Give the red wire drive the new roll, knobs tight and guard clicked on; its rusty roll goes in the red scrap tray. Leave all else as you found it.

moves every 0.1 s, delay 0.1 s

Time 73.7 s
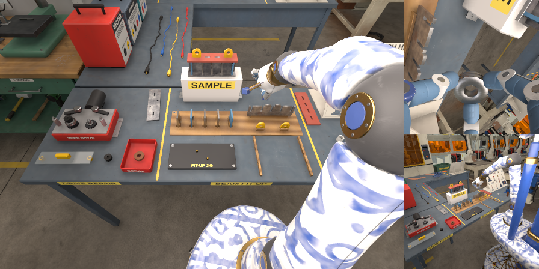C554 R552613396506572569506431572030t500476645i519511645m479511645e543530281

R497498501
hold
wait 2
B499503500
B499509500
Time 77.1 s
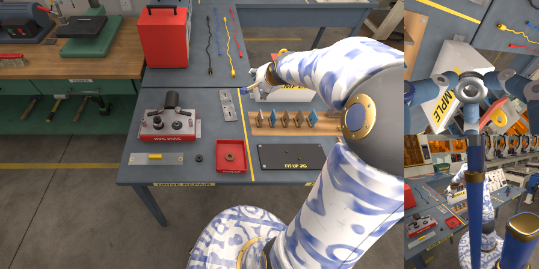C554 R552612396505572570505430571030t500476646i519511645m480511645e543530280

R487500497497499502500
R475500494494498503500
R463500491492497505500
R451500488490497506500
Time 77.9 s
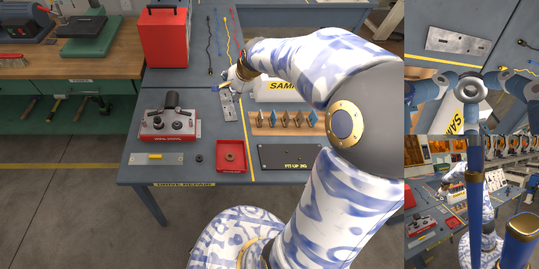C554 R523613389493585553508448585030t500476646i520511645m480511645e539530281

R439502486485496502500
R440502487485497501500
R440502487486497500500
R441503486487497499500
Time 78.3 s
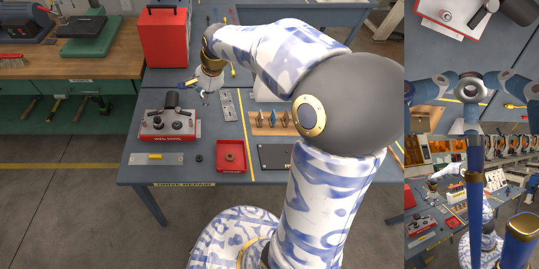C554 R495614381489595531505470595030t500476646i520511645m480511645e531534291

R444508487486498497500
R459521492485498494500
R477535497485498493500
R491537499488499494500t500514494m515489492
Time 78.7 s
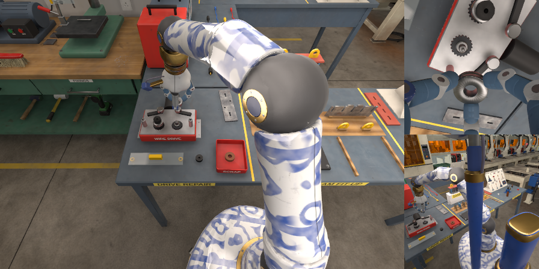C554 R475621376495599510500490600030t500476646i520511645m480511645e520544305

R498532499492499496500
R500525500
R501518500
R501509500
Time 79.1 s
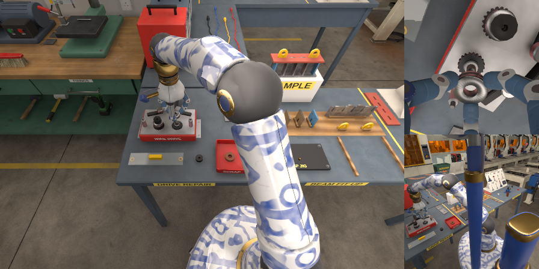C554 R474634376500600500499500600030t500476646i519511645m479511645e517550310

hold
hold
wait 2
R500500500i486490493
R500502500
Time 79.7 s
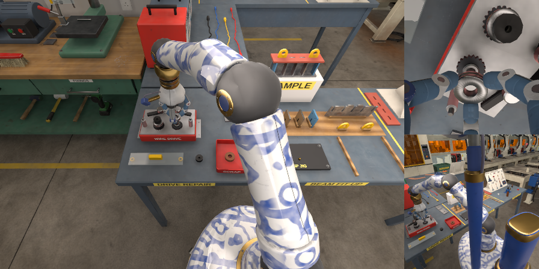C554 R474635376500600500499500600030t500476646i519511645m479511645e517550310

R500504500
R500504500
R500504500
R500504500
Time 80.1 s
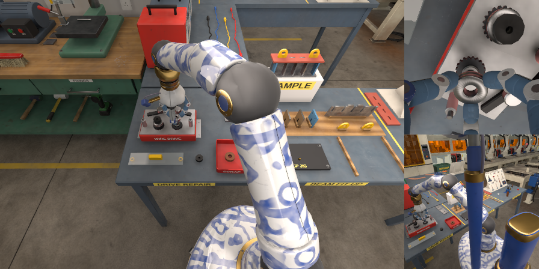C554 R474637376500600500499500600030t500476646i520510645m480511645e516550311

R500505500
R500504500
R500504500
R501504500
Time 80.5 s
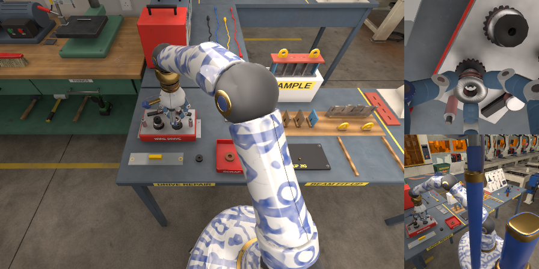C554 R474639376500600500499500600030t500476646i520510645m480511645e516551311

R501505500
R500505500
R500504499
R500504499
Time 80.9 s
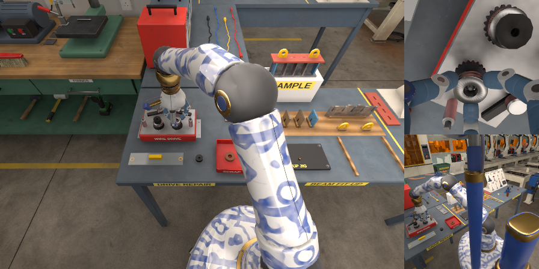C554 R474641376500600500499500600030t500476646i520510645m479511645e516551312

R500505500
R500504500
R500503500
R500502500
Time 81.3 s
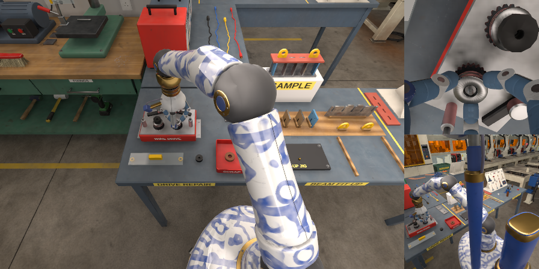C554 R474643376500600500499500600030t500476646i520510645m479511645e516552312

R500503500
R500503500
R500500500
hold
R500500500
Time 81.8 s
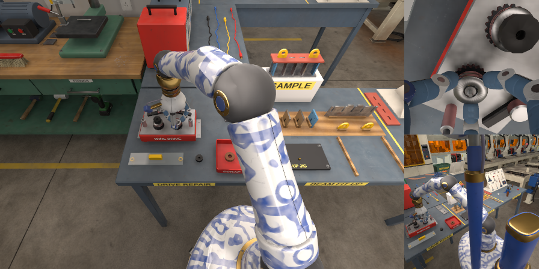C554 R474643376500600500499500600031t500476646i520511646m479512646e516552312

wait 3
Rt500513494i486492493m514491493
Rt500506498i494496498m507496498
Rt500499500i501500500m500500501
Rt500499500i501500500m499500500
Rt500499500i501501500m499500500
Rt500498500i502501500m498501499
hold
hold
Ri502501500m499501500
R500493499t500499501i502502501m498501501
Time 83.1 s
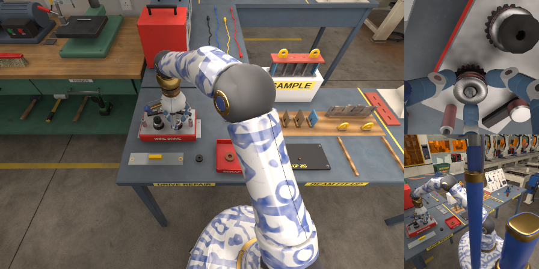C554 R474643376500600500499500600037t500472646i523512646m476513645e516552312

R500483499t500498501i502502501m498502501
R500475500500496500500i502502501
R500471500500490500500
R505474493500478500500
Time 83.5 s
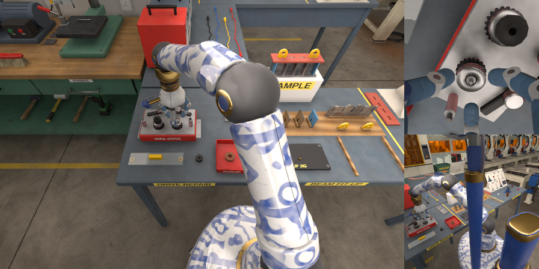C554 R474634376500600500492500600042t500471647i525515647m475514646e517549310

R513481483499466500500
R519489474499458500500
R523495469500456500500
R525499466500456500500
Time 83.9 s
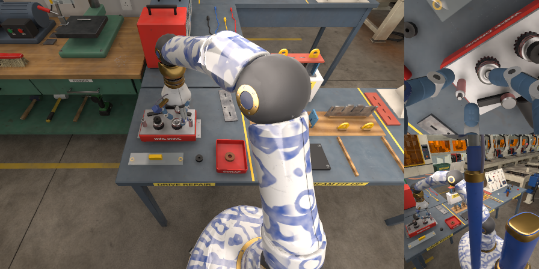C554 R481629366500600500440500580043t500471647i526515647m475515646e525541302

R525500465499456499500
R525500465499456499500
R525501466499456500500
R522507470499456500500
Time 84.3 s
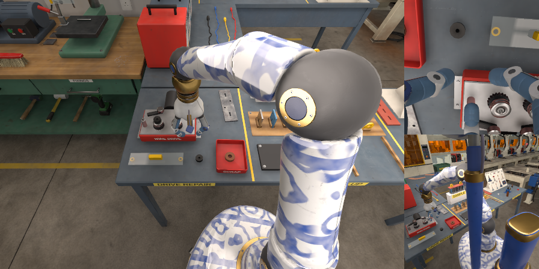C554 R490629353500600500406500535043t500471647i526515647m475515646e532535293

R516515478500456499500
R509524487500458499500
R504531494499461500500
R502532498499469500500
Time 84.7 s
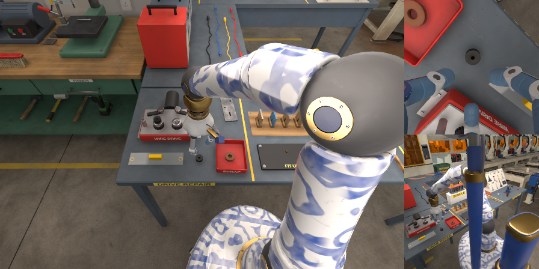C554 R496639345500600500406500467043t500471647i526515647m475515646e536533289

R501528500500480500500
R500522499500490500500
R500518500
R500511500
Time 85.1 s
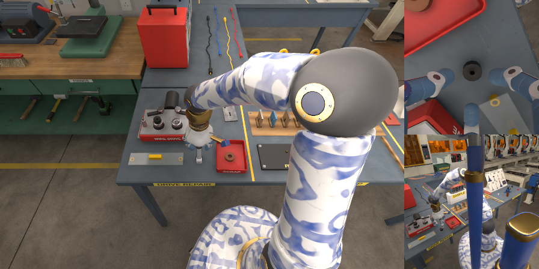C554 R496649345500600500414500449043t500471647i526515647m475515646e536536296

R500504500501500500500
hold
hold
R500505501t500501500i499499500
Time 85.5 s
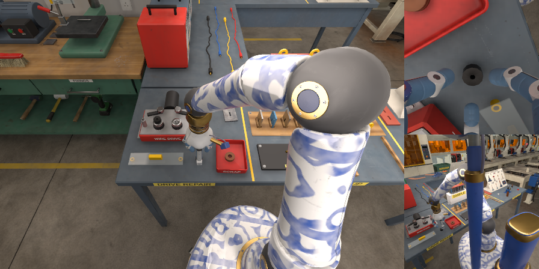C554 R496650345500600500414500449043t500471647i526515647m475515646e536536296

R500511501t500505499i494496498m505497499
R500514500t500501500i499499500m501499501
R500513500
R500511500m499501501
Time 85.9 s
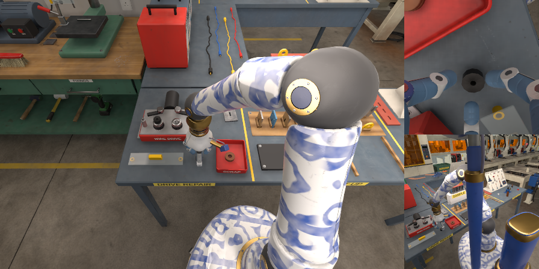C554 R496655345500600500414500449037t500473646i523513646m476513646e536537298

R500510500
hold
hold
hold
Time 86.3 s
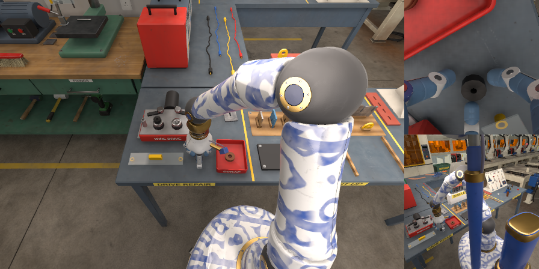C554 R496658345500600500414500449039t500472647i524514647m476514647e535539301

hold
Rt500503500i497499500m503498500
Rt500509500i492496500m505497500
Rt500505500i495498500m505497500
Rt500505500i495497500m505497500
Ri498499500
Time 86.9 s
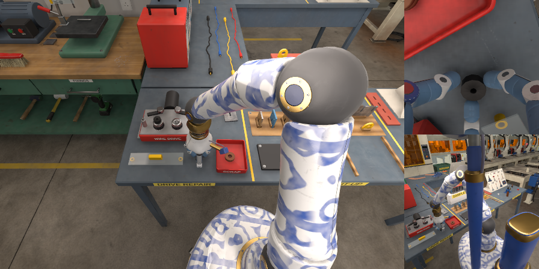C554 R496658345500600500414500449028t500478647i519511647m480512647e535539301

Rt500506498i492495497m508495497
Rt500513494i483490491m516490491
Rt500520490i475486484m524486484
R500499500t500521489i475486483m525486483
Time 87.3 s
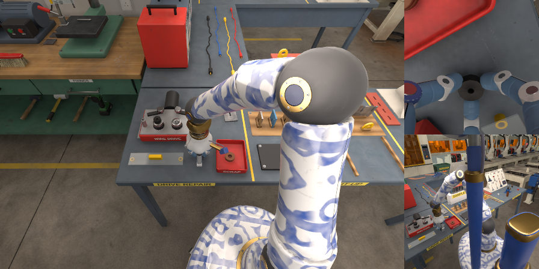C554 R496658345500600500414500449022t500481646i516509646m483509647e535539301

R500490500i476486484
R500479500499499500500i477485484
R500468500499493500500m523486484
R500461501500485500500
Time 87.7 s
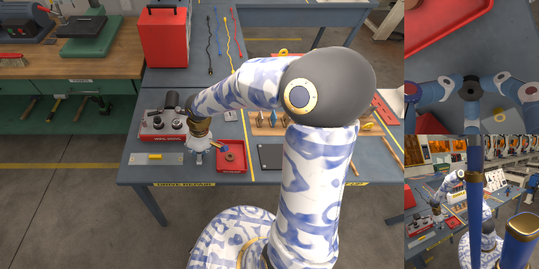C554 R496652345500600500415500448020t500482646i515509646m485510646e536536296

R499456501500472500500
R497456504500462500500
R491465513499457500500
R484476522499455500500m522485485
